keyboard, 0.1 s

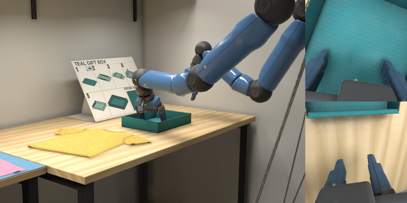R 166 305 1977, -27 95 17, -83 -31 46, 40. L 5 394 1828, 22 88 42, 88 0 -47, 94. Base. Camera 414, 0 17 99, 100 0 0

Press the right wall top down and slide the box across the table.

R> a1 r1 q2 L> a6 w4
